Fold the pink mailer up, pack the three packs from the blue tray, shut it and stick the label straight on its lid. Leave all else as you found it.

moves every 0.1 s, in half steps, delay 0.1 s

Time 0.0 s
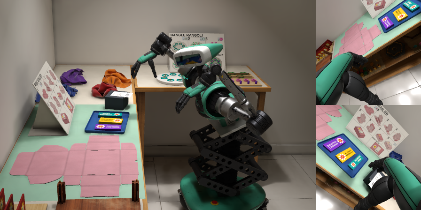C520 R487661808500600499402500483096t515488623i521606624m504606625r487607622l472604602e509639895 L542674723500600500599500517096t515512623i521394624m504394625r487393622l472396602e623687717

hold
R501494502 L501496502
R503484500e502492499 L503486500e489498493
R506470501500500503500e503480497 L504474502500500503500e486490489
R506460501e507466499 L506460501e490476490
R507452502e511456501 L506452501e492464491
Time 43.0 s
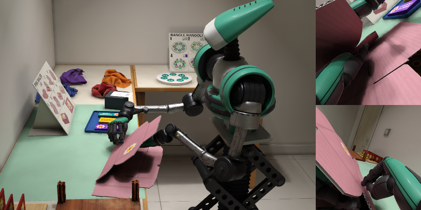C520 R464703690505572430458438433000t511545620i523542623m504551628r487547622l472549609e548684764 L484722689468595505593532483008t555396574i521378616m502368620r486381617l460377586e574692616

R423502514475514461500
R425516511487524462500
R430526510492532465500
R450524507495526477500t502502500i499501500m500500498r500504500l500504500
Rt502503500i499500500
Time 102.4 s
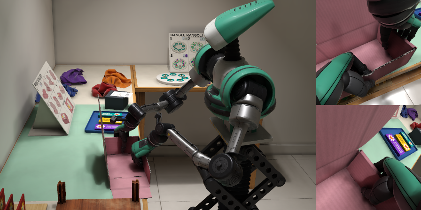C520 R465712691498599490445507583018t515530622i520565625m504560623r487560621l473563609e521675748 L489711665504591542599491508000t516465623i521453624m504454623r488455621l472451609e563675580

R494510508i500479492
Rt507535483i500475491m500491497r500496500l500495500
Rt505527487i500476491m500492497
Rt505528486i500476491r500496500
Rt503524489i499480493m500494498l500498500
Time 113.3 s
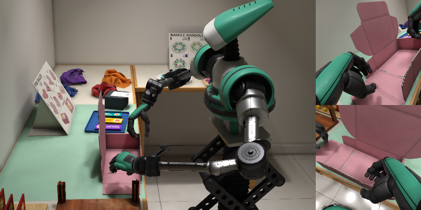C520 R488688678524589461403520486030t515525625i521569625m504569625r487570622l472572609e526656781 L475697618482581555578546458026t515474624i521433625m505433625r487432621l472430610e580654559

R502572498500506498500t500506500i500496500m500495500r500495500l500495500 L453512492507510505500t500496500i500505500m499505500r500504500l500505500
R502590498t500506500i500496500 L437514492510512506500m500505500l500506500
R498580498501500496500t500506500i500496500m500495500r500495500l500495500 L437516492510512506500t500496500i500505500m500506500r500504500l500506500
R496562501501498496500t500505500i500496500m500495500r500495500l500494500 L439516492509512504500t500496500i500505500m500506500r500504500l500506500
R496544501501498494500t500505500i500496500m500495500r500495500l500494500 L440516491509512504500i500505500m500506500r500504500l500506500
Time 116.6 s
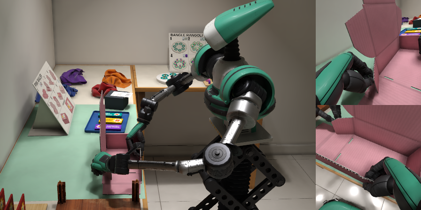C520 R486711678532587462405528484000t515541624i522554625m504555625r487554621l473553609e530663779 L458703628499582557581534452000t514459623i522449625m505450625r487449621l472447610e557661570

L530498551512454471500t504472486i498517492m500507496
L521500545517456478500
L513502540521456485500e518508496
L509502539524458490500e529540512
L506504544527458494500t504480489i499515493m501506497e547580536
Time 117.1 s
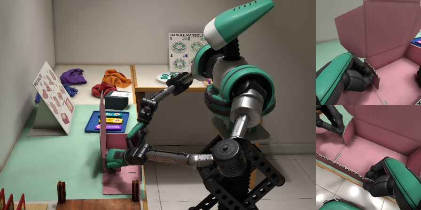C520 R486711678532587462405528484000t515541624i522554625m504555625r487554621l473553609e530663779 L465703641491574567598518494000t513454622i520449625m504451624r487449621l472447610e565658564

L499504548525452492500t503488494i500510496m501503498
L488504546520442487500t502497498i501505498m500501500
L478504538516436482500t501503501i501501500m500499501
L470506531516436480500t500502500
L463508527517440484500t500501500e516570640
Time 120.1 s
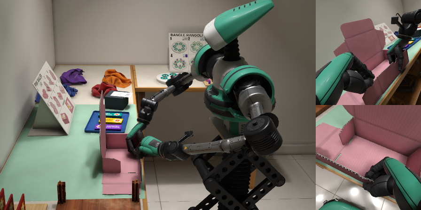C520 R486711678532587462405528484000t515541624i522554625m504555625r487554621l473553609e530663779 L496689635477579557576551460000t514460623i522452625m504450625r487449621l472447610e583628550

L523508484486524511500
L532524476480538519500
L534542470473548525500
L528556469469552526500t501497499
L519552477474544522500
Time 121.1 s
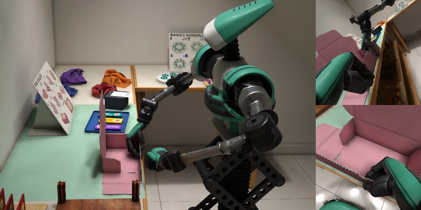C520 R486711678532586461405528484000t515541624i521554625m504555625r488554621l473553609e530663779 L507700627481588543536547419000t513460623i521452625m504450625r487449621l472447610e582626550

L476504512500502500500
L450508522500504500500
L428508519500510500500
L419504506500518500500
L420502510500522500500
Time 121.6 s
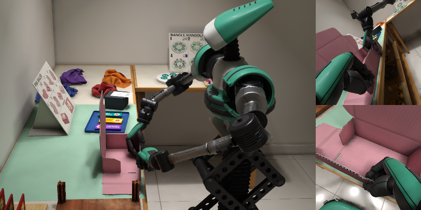C520 R486711678532586461405528484000t515541624i521554625m504555625r488554621l473553609e530663779 L494701629485588544530547417000t513460623i521452625m504450625r487449621l472447610e568628553

L427500523500522500500
L452500523
hold
L496502501
L500502498500500502500
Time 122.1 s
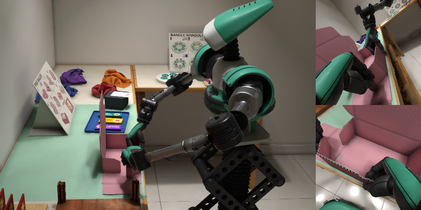C520 R486711678532586461405528484000t515541624i521554625m504555625r488554621l473553609e530663779 L484701632489588546521547414000t513460623i521452625m504451624r487449621l472447610e556629557

hold
L498500500
hold
L491500512500506498500i501498500
L476502536500516498500
L467502561500526500500
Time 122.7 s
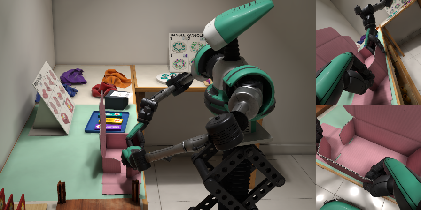C520 R486711678532586461405528484000t515541624i521554625m504555625r488554621l473553609e530663779 L484701632489588546520547414000t513460623i521452625m504451624r487449621l472447610e555629558

L472502576498530500500
L491502576498524500500
L515500573500514500500
L528500557
L520498532i501497501
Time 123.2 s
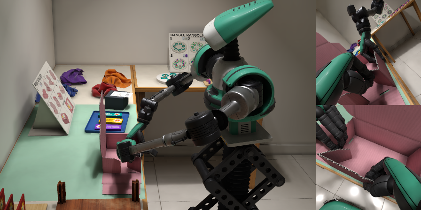C520 R486711678532586461405528484000t515541624i521554625m504555625r488554621l473553609e530663779 L480702649499588547503547412000t513461623i522453625m504451625r487449621l472447610e540631568

hold
hold
hold
L500488471t500501500i501495501m500497501r500497501l500497500
L500476447500496500500t500515502i501482504m500489502r499484503l497487502
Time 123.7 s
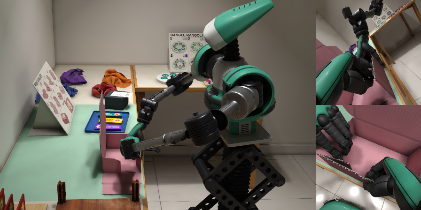C520 R486711678532586461405528484000t515541624i521554625m504555625r488554621l473553609e530663779 L482702653499588547503547412000t514460623i522452625m504451625r487449621l472447610e540631568

L500468445505480505500t500532502i502465503m500472502r499468502l498471502
L499472461514462507500t501535500i500460500m500465500r500467499l499471500
L498476466518450508500t501524499i499470497r501478498l503478497
L501484461521444510500i498485497m500485499r501489498l503487496
Rt502529486i499486493m501491495 L506490455521442510500i499496498m500494499
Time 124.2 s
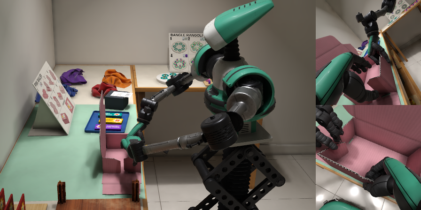C520 R486711678532586461405528484000t515541624i521554625m504555625r488554621l473553609e530663779 L482695643484584551519554418066t514494624i523413628m504416626r487414622l471415611e554630558

L514496454521444510500
L519498457519448510500l500500501e592522479
Re496496499 L522500462516454509500e579516486
L521502468516456509500t501499501i499501500l499500500e568514493
L521504468516458507500l500499500
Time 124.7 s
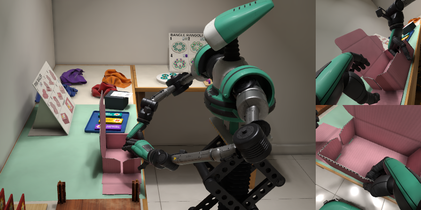C520 R486711678532586461405528484000t515541624i519554624m504555624r487554621l473553609e529662779 L485692632453573549547568443074t514498624i522409626m504410625r487409622l473409608e578636552

L521502468514456507500
L515502476510466506500
L505504487
L499502496500494502500
L498500500
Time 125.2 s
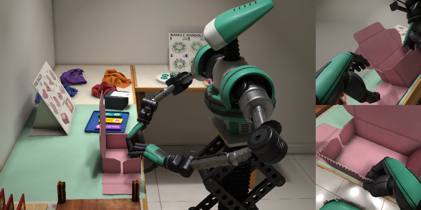C520 R486711678532586461405528484000t515541624i519554624m504555624r487554621l473553609e529662779 L489693626436566539556575466072t515497625i521410626m504410625r487409622l473408608e588637552

hold
hold
hold
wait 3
R497496503502500489500 L507522496503494503500
R492482502502500481500 L516544490506488507500
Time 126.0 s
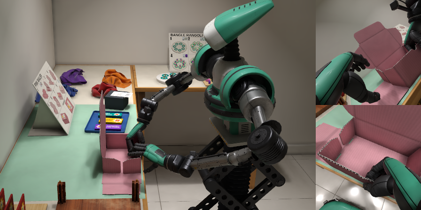C520 R486711678532586461405528484000t515541624i519554624m504555624r487554621l473553609e529662779 L489693626435566539556575466072t515497625i521410626m504410625r487409622l473408608e588637552

R488470501501498477500 L522556487507478513500
R487466499501498477500 L522548487507472515500
R488466501501498477500 L517532492504480509500
R490468500499498480500 L502512500
R494478499499498486500 L475502506500498500500
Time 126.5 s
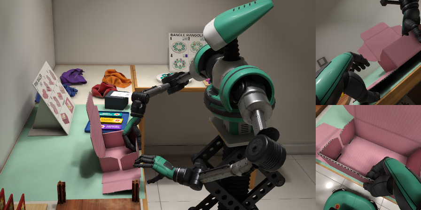C520 R484703678547580463412545484000t514542624i519554624m504555624r487555621l473553609e524660776 L494703623424557530553582479072t515497625i521410626m504410625r487409622l473408608e589645554

Rt503527487i501485493 L452500513
L440500516
R502504500500500502500 L442500513
R508522500502500516500i499486494 L461498509
R516540500501500533500 L482494504
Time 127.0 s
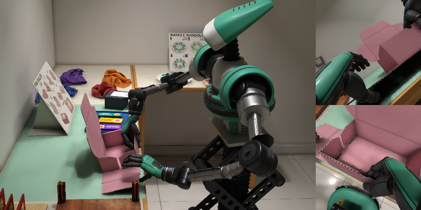C520 R484703678548580463412545483000t515542624i522554625m504555624r487554621l473553609e523660775 L481703626424558530554582479072t515497625i521410626m504410625r487409622l473408608e583652557

R521550501500500543500 L498492500
R523550501499500541500 L500490500
R516534500498500527500 Lt499499500
L498496498
hold
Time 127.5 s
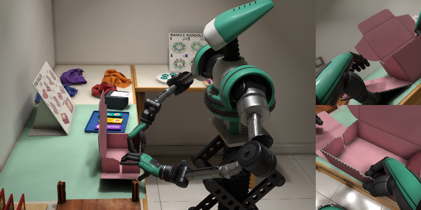C520 R487711678524589462403519482000t516542624i523555625m505554624r488553621l473553609e531662780 L480702626424558530554582479074t516499625i521410626m504410625r487409622l473408608e583652557

Lt499497500
hold
L497490488510500506500t499496500
L497474470528500514500t499496500
L497464453542502521500
L499460449547502524500t499496500
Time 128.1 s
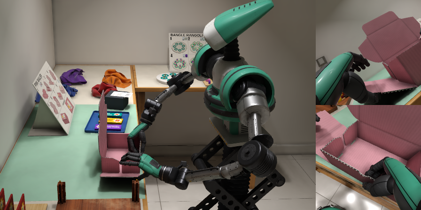C520 R487711678524589461403519482000t516542624i523555625m505554624r488553621l473553609e531662780 L480699623421551534550586486073t515498624i521410626m504410625r487409622l473408608e583652557

L493462459545508506500
L480462476539520473500
L469462491535530449500
L467464497533534439500
R500510502501500496500 L449474503533526439500
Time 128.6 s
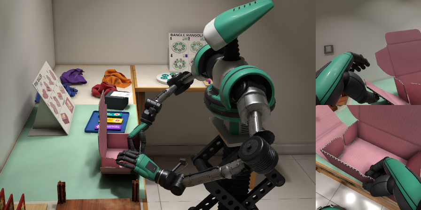C520 R487711678524589461403519483000t516542624i523555625m505554624r488553621l473553609e531662780 L477689616429540559556582512072t514496624i521410626m504410625r487409622l473408608e583646555

R500510502502500491500 L421484512532510441500
R500510500502500489500t500528487i497485493m500492496r500499500 L399494523533498445500t502498500
R498510500502500489500 L391496527531494446500t502499500
R498510502499500488500 L416504529529494448500
R498510502499500488500 L464514531528492453500t502500501
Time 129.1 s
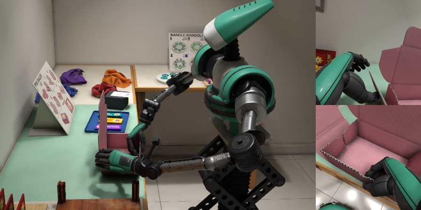C520 R487711678528588462404523483000t516542624i522555625m504554624r488553621l473553609e530662779 L459686619457545578588541525071t514495624i521410626m504410625r487409622l473408608e571646556

R500510502502500489500 L504528536527490457500t502500501
R500510502 L524536542530490454500
L528540543530490450500t502502500
L527526537514486462500
R500510502501500494500 L524510525491480479500t501503500
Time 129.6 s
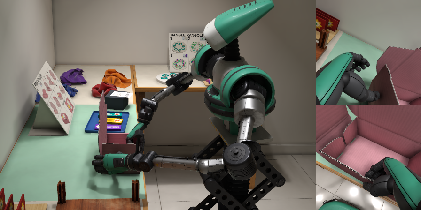C520 R487711678532587462405527483000t515542624i522555625m504555624r488553621l473553609e530662779 L458692629468537587593496536070t515494625i521410626m504410625r487409622l473408608e571658563

L522496515475476489500
L524492517469476491500t500503499
L521492518472478492500
L511494512483486498500
hold
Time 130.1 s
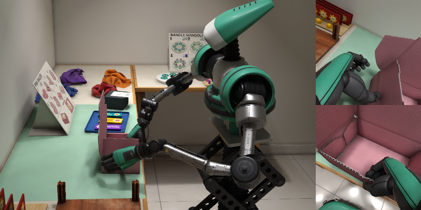C520 R487711678532587462405527483000t515542624i522555625m504555624r487553621l473553609e530662779 L464693634459555573583490554072t516496624i521410626m504410625r487409622l473408608e579674573

L499500504498500500500t500503500
hold
hold
hold
L498500502t499503500
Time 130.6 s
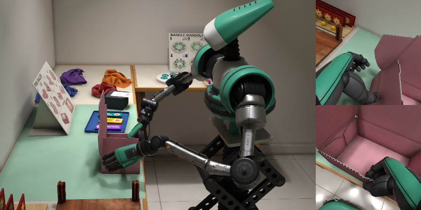C520 R487711678532587462405527483000t515542624i522555625m504555624r487553621l473553609e530662779 L464692634458557570582491556072t515496624i521410626m504410625r487409622l473408608e579675575

hold
L500498508500498500500
L502496516500494498500t500503500
L503498522497488495500t500504500
L504500526493482489500
L505506523491480486500t503506500
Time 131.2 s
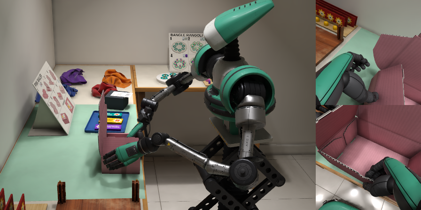C520 R487711678532587462405527483000t515542624i521555625m504555624r487553621l473553609e530662779 L465692636455559567579490561070t512494624i521410626m504410625r487409622l473408608e579677577

L503510524488482484500t504506500
L502520518488488484500t505507500
L501524514489490486500t505508499
L500522508491494490500t503508499
hold
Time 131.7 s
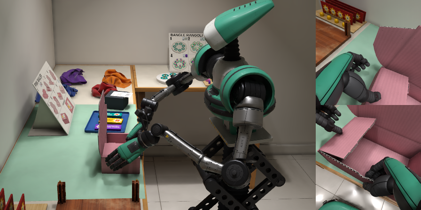C520 R487711678532587462405527483000t515542624i521555625m504555624r487553621l473553609e530662779 L466695638456570557569486571073t519497624i521410626m504410625r487409622l473408608e574681584

Lt497504500
hold
Lt495501500
Lt494500500
Lt493500499
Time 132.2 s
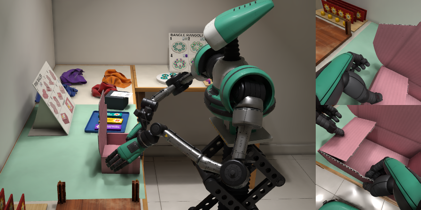C520 R487711678532587462405527483000t515542624i521555625m504555624r487553621l473553609e530662779 L465696639457571556569485571076t519500624i521410626m504410625r487409622l473408608e573682585

Lt493499499
Lt492499499
L498508500t492498500
L498514498498500500500t491497500
L500518498
Lt491496500
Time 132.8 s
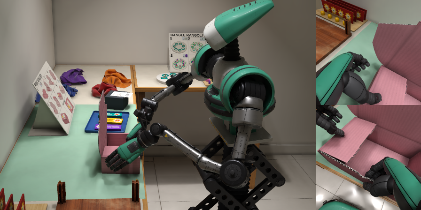C520 R487711678532587462405527483000t515542624i521555625m504555624r487553621l473553609e530662779 L465696639456570556568485572076t518500624i521410626m504410625r487409622l473408608e573682586

Lt491496500
Lt492496500
Lt492496500
hold
Rt500528487i498484493r500497499 Lt493496499
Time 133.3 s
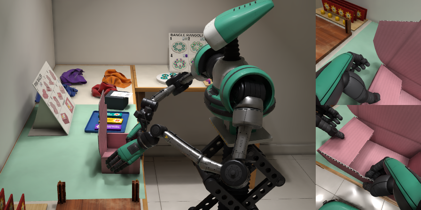C520 R487711678532587462405527483000t515542624i521555625m504555624r487553621l473553609e530662779 L465697639456570556568485572073t515498624i521410626m504410625r487409622l473408608e574682586

hold
hold
L500498502494492493500t494496500
L503488505489482486500
L505488513488478482500
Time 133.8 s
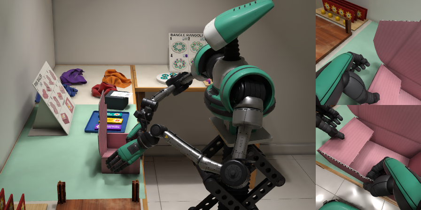C520 R487711677532587462405527483000t514542624i518555624m504555624r487553621l473553609e530662779 L466697639456572555567485573072t514497624i521410626m504410625r487409622l473408608e573683587

L504498519490480484500t497498500
L505506523494482485500t499500500
L505508523494482485500t501501500
L504506518495486489500t502502500
L500504508t502502500
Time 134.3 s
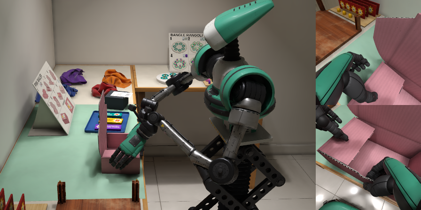C520 R487711677532587461405527483000t514542624i518555624m504555624r487553621l473553609e530662779 L467697643459581542550481585069t511494624i521410626m504410625r487409622l473408608e564685597

Lt502502500
Lt502501500
Lt502501500
hold
hold
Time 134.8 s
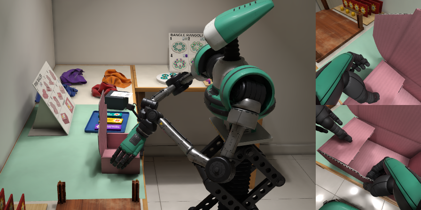C520 R487711677532587461405527483000t514542624i518555624m504555624r487553621l473553609e530662779 L468697644459582540547481586072t514497624i521410626m504410625r487409622l473408608e562685599

L498502500t501500500
hold
L498504500
hold
hold
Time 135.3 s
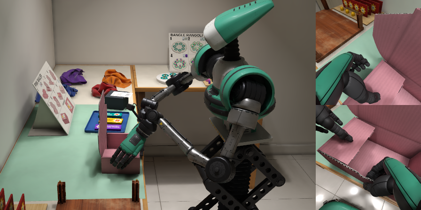C520 R487711677532587461405527483000t514542624i518555624m504555624r487553621l473553609e530662779 L468697644459582540547481586073t516497624i521410626m504410625r487409622l473408608e562685599

hold
Rt501532483i501481491m501490495 L498500502497498488500t499495500i500503500m500505500r500504500l500507501e481494504
R500508502t502538479i501478489m501489495r501496499 L499500504493498479500t499489500i500509500m500510500r500510500l500512501
Rt503538478 L498498509490500474500t499488500i500511500m500512500r500512500l500514501
R500508502t502539477m500488494 L498500509490502474500t499488500i500511500m500512500r500512500l500510500
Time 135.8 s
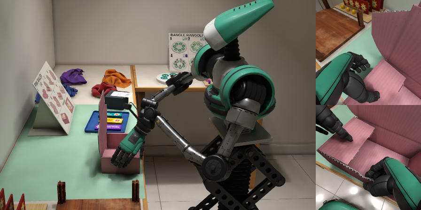C520 R487711678532587462405527483000t515542624i521555625m505555624r487553621l473553609e530662779 L468697645469587537544479587058t516491624i521418626m504419625r487418622l473420609e557684601

Rr501496498 L498502509490502474500t499489500i500510500m500505500r500505500l500504500
L498502509490502476500t499491500i500505500m500505500r500505500l500502500
L498502511492504475500t500497500m500502500r500506500l500504500e456476514
L501502512492504475500t501482497i500511498m501506499e456470504
L500504510496502481500t502468490i500520495m501509497e465476500
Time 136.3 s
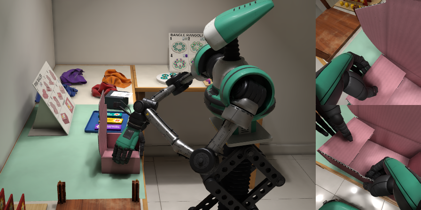C520 R487711678532587462405527483000t515542624i521555625m503555624r488553621l473553609e530662779 L468697646487594532541475588043t516482625i521423626m504427625r487428622l473426609e548680606

L502506508499498488500t502468490i499521495e481486498
L503514503505498495500t501480493i499522495m500509498r500502500l500501500e496496491
L504522501507498494500t498499500i499517497m500506500r500507500l500507500e503500487
L496530501500500492500t498507503i500512499m500504501e497498497
L488536503491500490500t497512503i500507499m500500501
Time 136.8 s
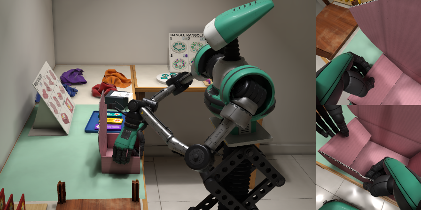C520 R487711678532587462405527483000t514542624i521555625m503555624r488553621l473553609e530662779 L468699645495594533536471589016t518464621i521431625m504435624r487435622l473433609e543676604

L489544507486502493500t497508502i500504500
L494550510483502498500t498504501i500502500
L498552509482502500500t499501500i500501500m500499500e495496505
L499548506482502500500t499501501e489488498
L498534502t499501500m500499500e491490496
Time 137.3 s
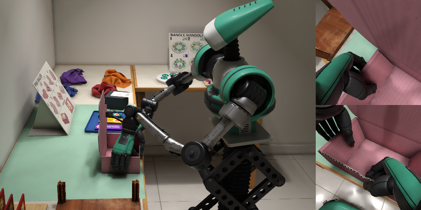C520 R487711678532587462405527483000t514542624i521555625m503555624r488553621l473553609e530662779 L467708646499598520536481591030t516476624i520429625m504434625r487437622l473435609e541675606

L498516502496502501500t499501501
Lt499501500
Li501502500
L498504502m500499501
Lt501487497i500505499m500502499
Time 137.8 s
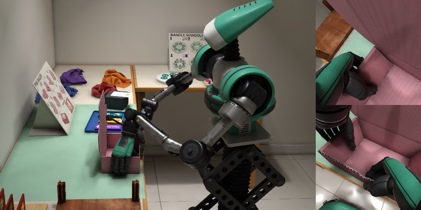C520 R487711678532587462405527483000t514542624i521555625m503555624r488553621l473553609e530662779 L467711646499599517537485592034t516480624i521429625m504433625r487437622l473435609e539674605

L498506500496502501500t502477494i500508499m500504499
L498506498495502503500t502477494
L497506497495502503500t502480494i500510498m500504499r500502500l500502500
L494508493495500503500t502480494i500512498m500504499
L494508491492500502500t502479493i500513497m500504499r500502500
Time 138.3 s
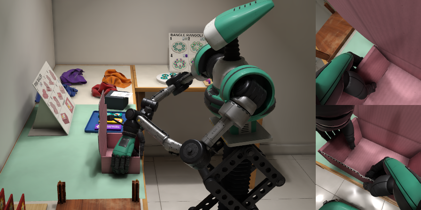C520 R487711678532587461405527483000t515542624i521555625m503555624r488553621l473553609e530662779 L467711646498599514538488592025t517473623i521429626m504435624r487438622l473436609e539674605

Rm502487493r500497499 L494510491493500504500t502477493
L494510491t503476492
L493510489496502501500t503474491i500512497
L493512487
L493512485t503472490i500513497
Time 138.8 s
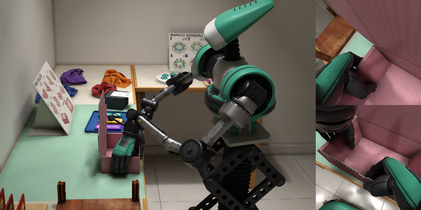C520 R487711678532587462405527483000t515542624i521555625m504555624r487553621l473553609e530662779 L467711645497599510539492592024t517473623i521431625m504437624r487439622l473437609e539673605

L493512487t500475492i500518495m500505499
L493512487t500474491i500518495
Lt501472490i500518494m500505498
Lt501470489
Lt501468488i499518494
hold
Lt502466487
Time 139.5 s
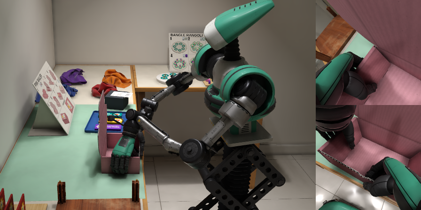C520 R487711678532587462405527483000t515542624i521555625m504555624r487553621l473553609e529662779 L467711645497599510539492592023t517474624i520434625m504440624r487439622l473437609e539673605

hold
Lt502465485i500520493m500504498
hold
Lt502463485i500521493
hold
Rt502538478 Lt503462483i500522492m501505498
hold
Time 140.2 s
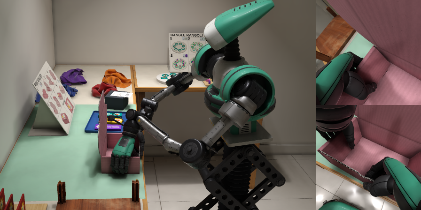C520 R487711678532587462405527483000t515542624i521555625m504555624r487553621l473553609e529662779 L467711645497599510539492592022t517474623i520434625m504440623r487439622l473437609e539673605

L493510489502500500500t503460482i500523492
L493508487507500496500
L493506487513500495500
L493504489517498492500
L492500492519500492500t504461481i498526490m500509497r500501500l500502500
